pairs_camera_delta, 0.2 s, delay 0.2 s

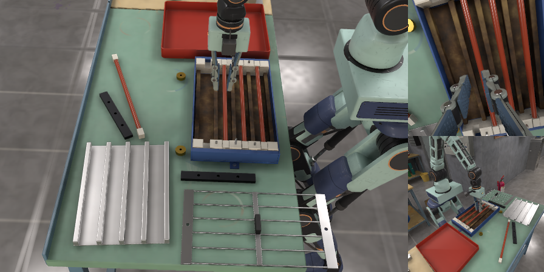R 50 -140 1249, -5 66 75, 100 4 4, 22. Base. Camera 941, 4 -66 -75

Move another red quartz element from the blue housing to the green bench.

position x=+10 y=+3 z=+0 rotation rx=-0.3 ry=+1.0 rz=+0.0 | base forward=+0 left=+0 turn_left=+0.0
